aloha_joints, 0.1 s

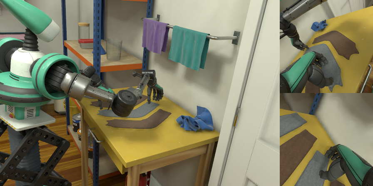R joints 63 48 -49 82 55 -65 17, 643 -290 901, 0 0 -100, 99 14 0, 52, tips 15 14 124, 21 80 126, 4 81 125, -12 80 122, -27 83 109. L joints 65 6 -75 108 35 -81 42, 365 -184 900, 1 0 -100, -66 75 -1, 50, tips 15 -14 125, 21 -79 125, 4 -79 125, -12 -80 122, -28 -82 109. Torso joints 237. Base. Camera -516 -1087 1515, 73 57 -38, 63 -77 7
[1.136, 0.097, -1.317, 1.890, 0.612, -1.422, 0.741, 0.52, 0.015, -0.014, 0.125, 0.021, -0.079, 0.125, 0.004, -0.079, 0.125, -0.012, -0.080, 0.122, -0.028, -0.082, 0.109, 1.101, 0.841, -0.848, 1.435, 0.965, -1.129, 0.299, 0.54, 0.015, 0.014, 0.124, 0.021, 0.080, 0.126, 0.004, 0.081, 0.125, -0.012, 0.080, 0.122, -0.027, 0.083, 0.109, 0.237, 0.000, 0.000, 0.000]

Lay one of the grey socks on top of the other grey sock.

[1.129, 0.102, -1.323, 1.891, 0.605, -1.415, 0.741, 0.51, 0.015, -0.014, 0.125, 0.021, -0.079, 0.125, 0.004, -0.079, 0.125, -0.012, -0.080, 0.122, -0.027, -0.081, 0.109, 1.091, 0.839, -0.850, 1.429, 0.960, -1.116, 0.299, 0.32, 0.015, 0.024, 0.123, 0.021, 0.074, 0.125, 0.004, 0.079, 0.125, -0.012, 0.080, 0.122, -0.027, 0.082, 0.109, 0.237, 0.000, 0.000, 0.000]
